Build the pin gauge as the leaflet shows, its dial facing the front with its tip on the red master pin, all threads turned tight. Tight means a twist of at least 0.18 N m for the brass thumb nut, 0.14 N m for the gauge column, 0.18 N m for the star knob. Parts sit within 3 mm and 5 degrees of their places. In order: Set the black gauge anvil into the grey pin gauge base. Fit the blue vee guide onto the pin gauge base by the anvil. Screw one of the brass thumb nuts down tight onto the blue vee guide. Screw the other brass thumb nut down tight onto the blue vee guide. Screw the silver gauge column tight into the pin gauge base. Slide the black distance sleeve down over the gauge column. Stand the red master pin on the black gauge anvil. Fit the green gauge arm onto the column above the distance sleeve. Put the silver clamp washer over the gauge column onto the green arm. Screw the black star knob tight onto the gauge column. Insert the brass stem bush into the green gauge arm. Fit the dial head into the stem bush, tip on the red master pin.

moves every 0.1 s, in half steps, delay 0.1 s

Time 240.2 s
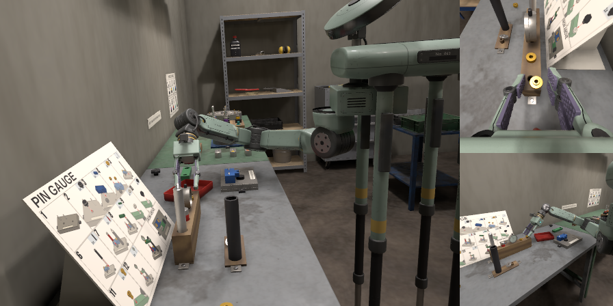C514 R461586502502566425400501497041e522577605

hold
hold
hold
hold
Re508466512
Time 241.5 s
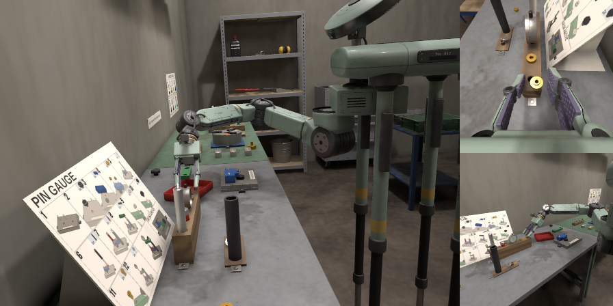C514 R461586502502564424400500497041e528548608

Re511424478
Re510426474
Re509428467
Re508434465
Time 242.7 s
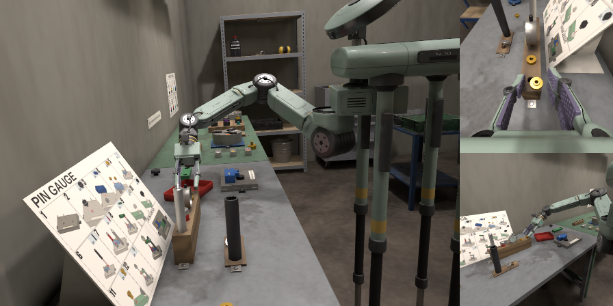C514 R461586502502558419400500497041e532525600

R500502502467500499500
R500502500466500498500
R500504502466500498500
R499504504467500499500
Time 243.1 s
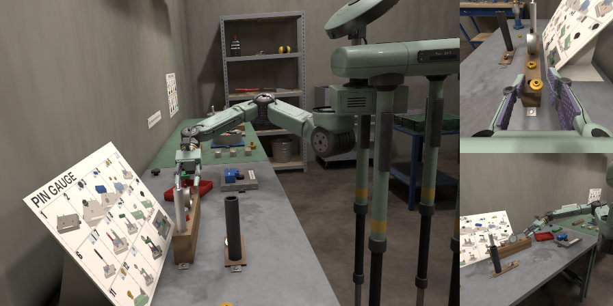C514 R461586502503537407400500497041e532543610

R500506502467500499500
R500506500469500499500
R500506500475500501500
R500504500484500500500
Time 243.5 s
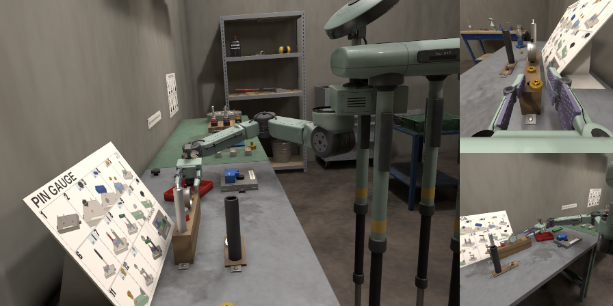C514 R461587503503515401400500497041e533563614

R500502500490500500500
hold
hold
hold
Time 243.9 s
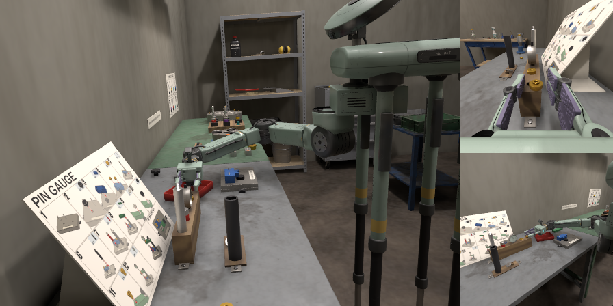C514 R461588503503509400400500497041e534571614

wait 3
R502506500
R502510502500500500473
hold
R500502500
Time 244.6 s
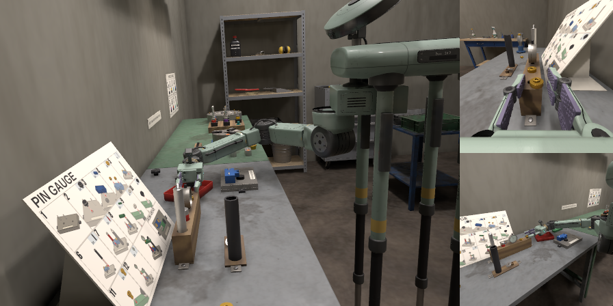C514 R461589503503509400400500497040e534571614

hold
hold
hold
hold
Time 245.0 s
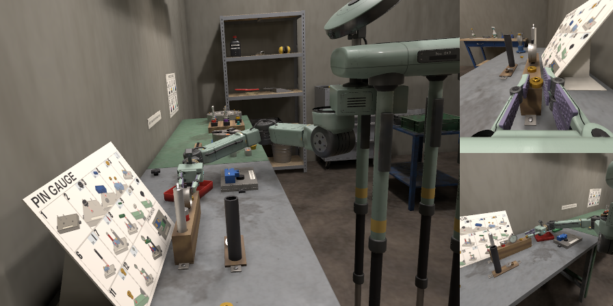C514 R461589503503509400400500497025e534571614

hold
hold
hold
R500480500e498484500
R500460500501500496500e498466502
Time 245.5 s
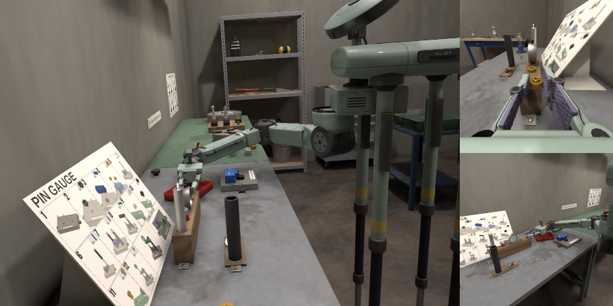C514 R461589503503509400400500497024e534571614

R500452500506502475500e500440500
R500454500511506451500e497414493
R500458500518510428500e499386485
R500466500522514413500e500374473
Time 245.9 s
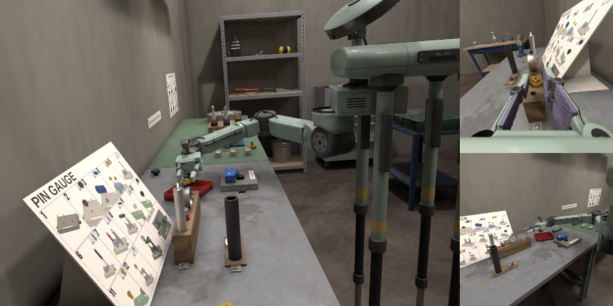C514 R461580503503513401402518500024e534559614

R500466500523520407500e505384468
R500468500524524405500e508418475
R500466500526528403500e510446484
R500468498525532407500e507462487
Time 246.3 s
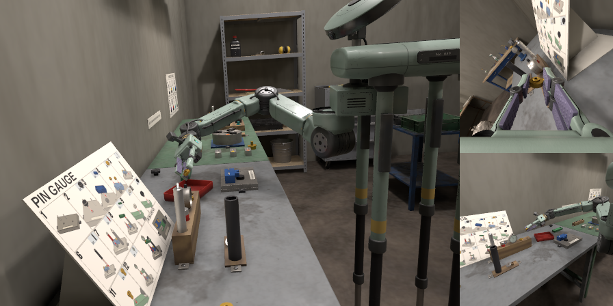C514 R461573503503527404435574519024e534536608

R506472493525536407500e509466488
R511482488522538411500e505472487
R514496483524542413500e503476488
R517508477524548411500e499478487
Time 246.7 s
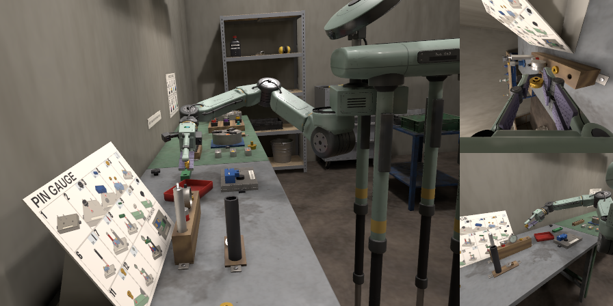C514 R462567502503542410501591543024e536528606

R520514474526552414500e497478485
R520516476525554417500e496480483
R512522484524558419500e493484484
R508530492524562419500e489490485
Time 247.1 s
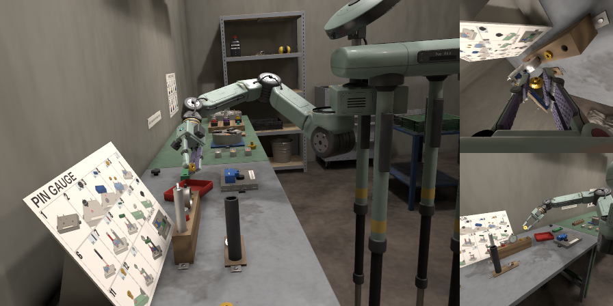C514 R466570497502557418567560544024e535523602

R502536498523560427500e487496487
R500536500520554439500e486502491
R500538502514538458500e486512497
R500536500507520479500e487522505
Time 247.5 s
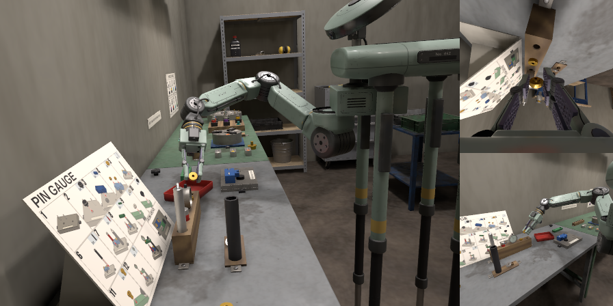C514 R467577496502568427599510513024e533523600

R500526500502508492500e490524508
R500512500e494520509
R502504500e496518507
Re496516507
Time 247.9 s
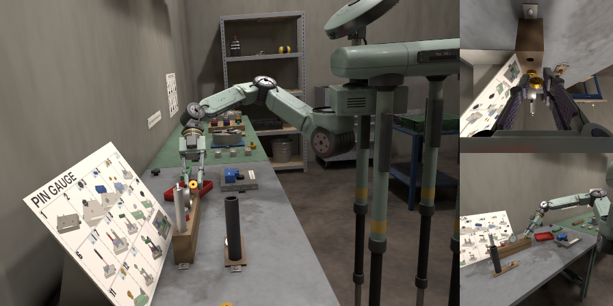C514 R467582496503570429600500504024e531527601

R500500500
hold
hold
R500512500502502498500e495516505
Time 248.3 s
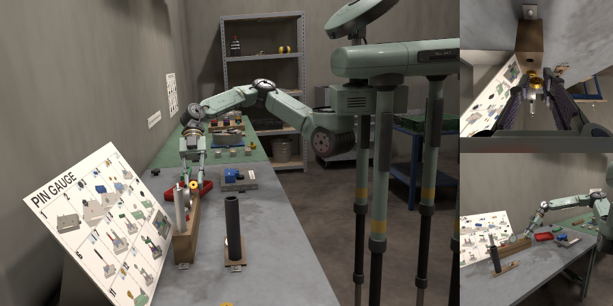C514 R467582496503570429600500504024e530529602

R500524500e491532510
R500526500e494528509
R500520500500502500510
R500510500500502500509
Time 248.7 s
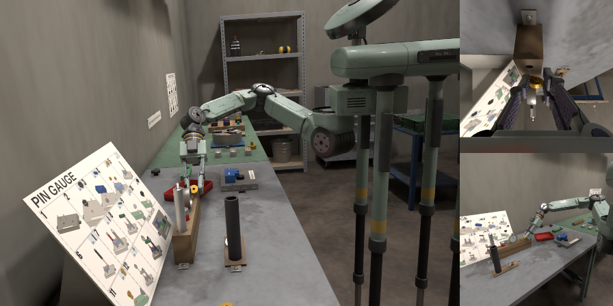C514 R467586496502571430600500503024e529534603

hold
hold
hold
R500502500
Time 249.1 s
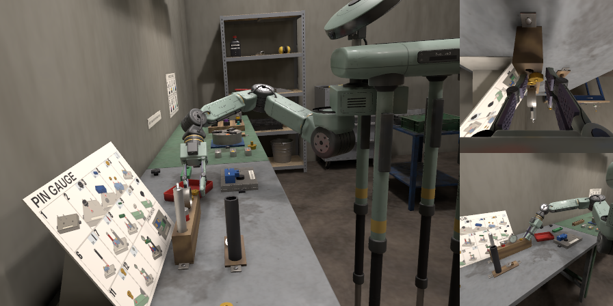C514 R467587496502571429600500502033e529534604

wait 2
R500500500500500500509
R500494500e497512503
R499474504e499516506
R498456508506496501500e500500500
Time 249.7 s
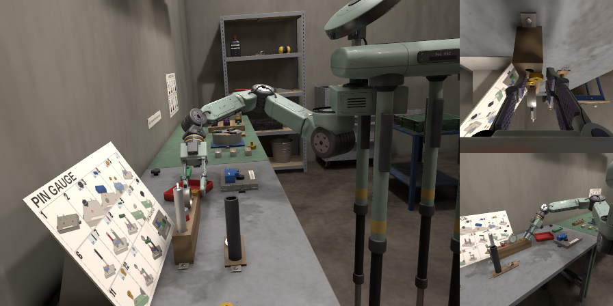C514 R467587496502571429600500502039e529535604

R500452508527480514500e483482478
R501460504553460530500e456476449
R499470496566448533500e431484423
R499482487570444528503e415496403
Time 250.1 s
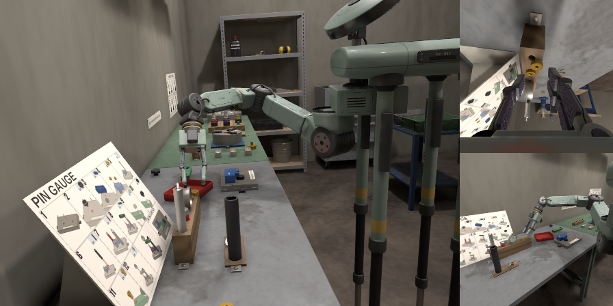C514 R467578497503583444598508517042e525533600

R499498485565448521500e419504397
R501508488559450513500e440490402
R499518494543464508500e467482429
R500524498526478504500
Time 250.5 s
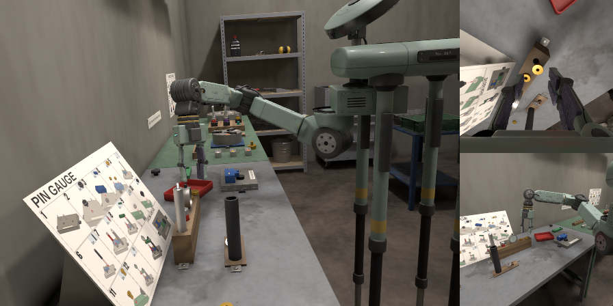C514 R467576495501599483585508553045e510532580

R500520500512490501500
R500512500
R500504498
hold
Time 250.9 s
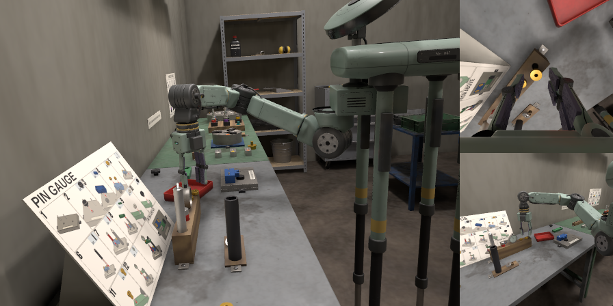C514 R467580495501600501576499565045e507531575

hold
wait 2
R502516500500500502500
R502530500
R500532500
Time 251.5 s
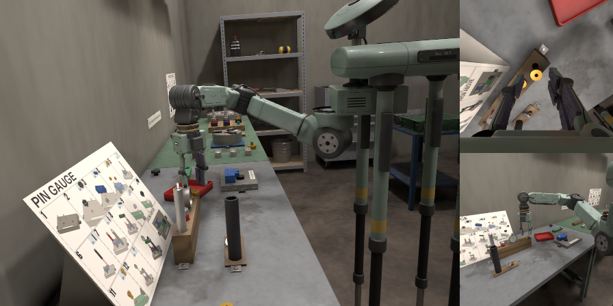C514 R467582495500600500576500565045e507531575

R498526500
R500514498
hold
hold
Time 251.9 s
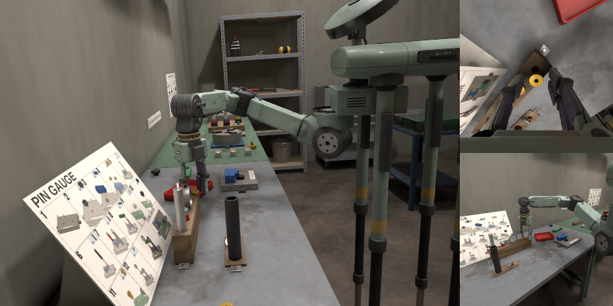C514 R467587495500600500576500565045e507534576

R500500500500498500468
hold
hold
hold
hold
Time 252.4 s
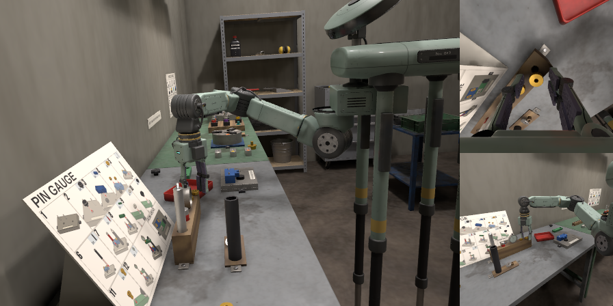C514 R467587495500600500575500566045e506534576

hold
hold
hold
hold
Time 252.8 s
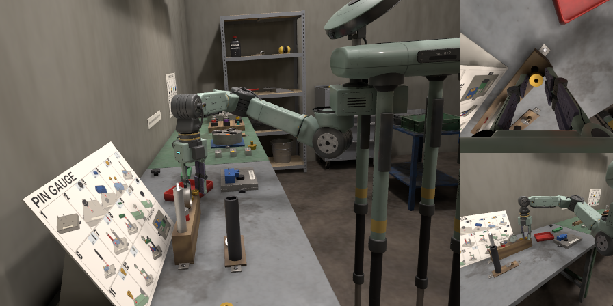C514 R467587495500600500575500566027e506534576

hold
hold
hold
hold
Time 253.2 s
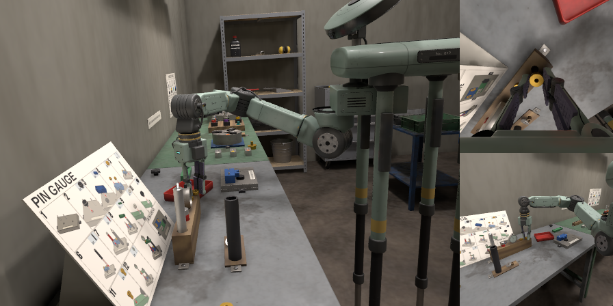C514 R467587495500600500575500566024e506534576

hold
R500474502500498500500
R500446502500488500500
R502426502500456500500
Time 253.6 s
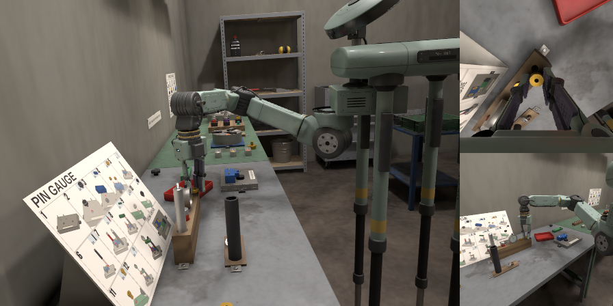C514 R467583495500600500574500567024e507533576

R503426505500424500500
R507436514500404500500
R510454527500398500500e499518514
R515476540500396500500e502530529
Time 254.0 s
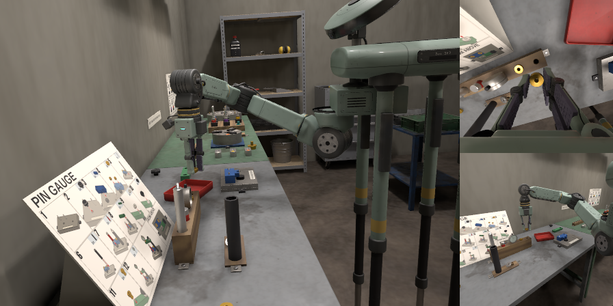C514 R468569497499600500527500596024e508530575

R520494550502394500500e513520540
R521506552502394500500e522512546
R521510550502396500500e526506547
R521514550500396498500e526510547
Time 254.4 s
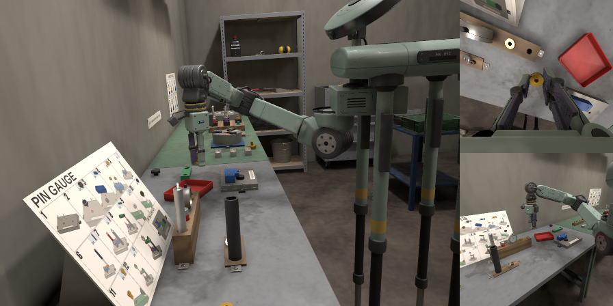C514 R473568507499600500452500588024e510535583

R521514552500396498500e535502547
R519516551500396500500e535504545
R520514550502396500500e533506542
R520514550502396500500e536504541
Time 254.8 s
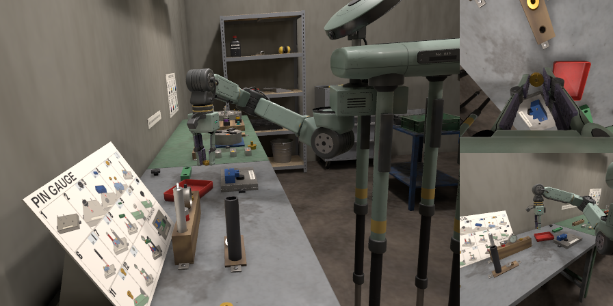C514 R477571518499600499405499530024e517536593

R521514550502396498500e540502542
R521514550500396498500e542502540
R521514552500394500500e544504541
R520514550500394500500e545506539
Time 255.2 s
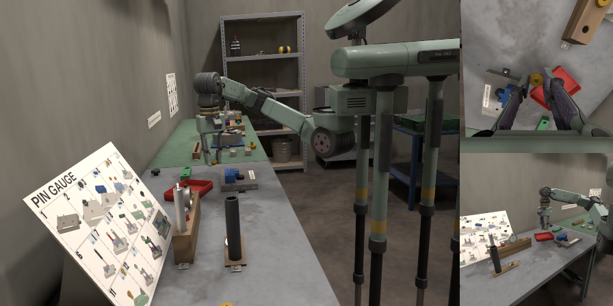C514 R482574529500600500410500456024e526537602

R520514550502396500500e543504534
R521516550502396500500e550498534
R521514550502396500500e548506533
R521514550500396498500e544512531
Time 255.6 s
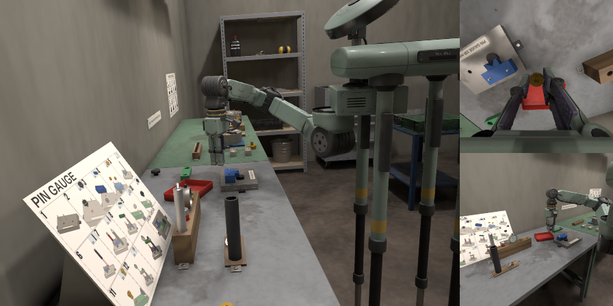C514 R486577539499600500466499406024e536538610

R521516554500396498500e555504531
R522520558502406500500e554518533
R524526559502420500500e544542533
R517534541500452500500
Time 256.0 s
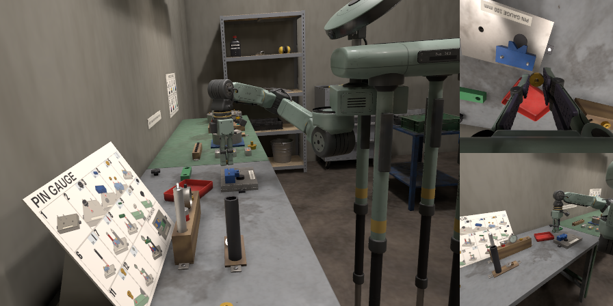C514 R491581551499600500536500407024e547541617

R509536523500478500500
R504526509
R500512502
hold
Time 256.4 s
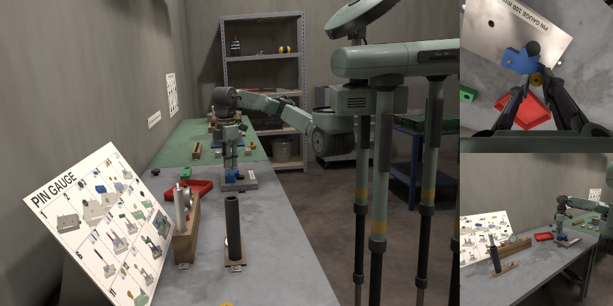C514 R493588556499600499550500414024e551549621

hold
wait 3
R500508500500500498500
R498516500
R498518500
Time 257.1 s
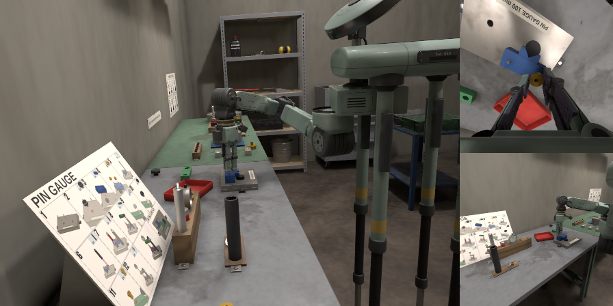C514 R492589556500600500550500414024e551549621

R500516500
R500510500
R500504500
hold
hold
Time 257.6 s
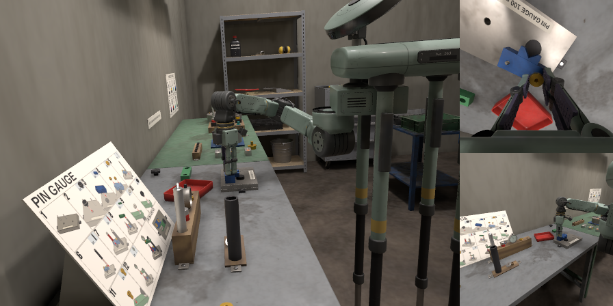C514 R492591556500600500550500413024e551550621

R500504500500548500500
R500504500500596500500
R500504500500616500500
R500504500500622500500e520448492
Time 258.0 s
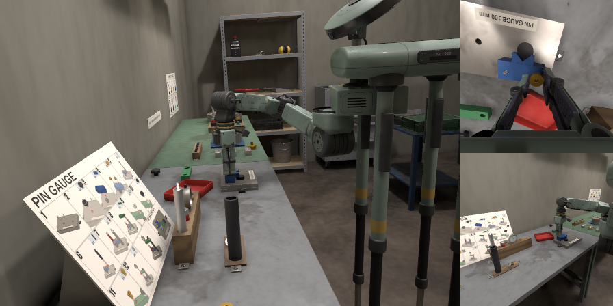C514 R492591556500600500509500400024e552547621

R500504500500622500500
R500504500500620500500
R500504500500620500500e510470492
R498504500500618500500e503482495
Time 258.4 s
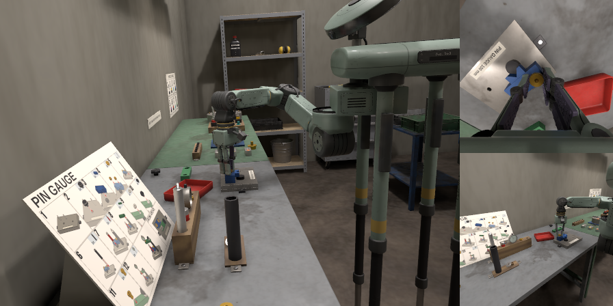C514 R492591556500600500429500430024e556537619

R498504500500620500500e496502499
R498504500500618500500e498502500
R498504500500620500500e498502500
R498504500500620500500e500496498
